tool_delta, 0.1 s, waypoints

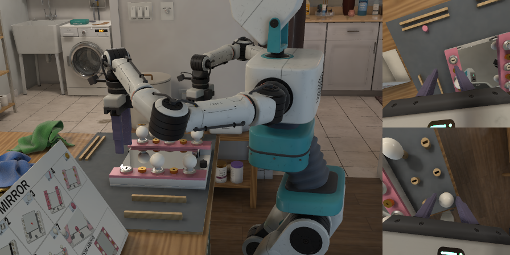R 27 598 1608, 0 100 0, 57 0 82, 62. L -212 496 1193, 0 100 0, 23 0 97, 54. Base. Camera 651, -1 35 94, 100 2 0

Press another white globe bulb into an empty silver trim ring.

R500500499500500500473 L500500500500500500500
